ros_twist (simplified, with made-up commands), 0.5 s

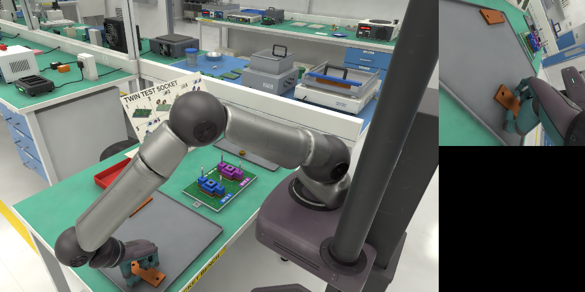R 328 361 2, -30 -5 -95, 16 -99 0, 18, tips 17 24 107, 17 70 107, 6 44 64, -10 40 58, -21 40 52. Base. Camera -96 616 680, 52 -67 -53, -79 -62 1

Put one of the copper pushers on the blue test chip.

twist: {linear: {x: 0.020, y: -0.103, z: 0.117}, angular: {x: 0.00, y: 0.00, z: -0.06}}
gripper: {position: 0.003}
thumb: {thumb_x: 0.000, thumb_y: 0.000, thumb_z: 0.000}
index: {index_x: -0.001, index_y: 0.000, index_z: 0.001}
middle: {middle_x: 0.000, middle_y: 0.002, middle_z: -0.001}
ring: {ring_x: -0.002, ring_y: 0.003, ring_z: -0.004}
little: {little_x: -0.001, little_y: 0.002, little_z: -0.002}
cmd_vel: {linear: {x: 0.000, y: 0.000}, angular: {z: 0.000}}
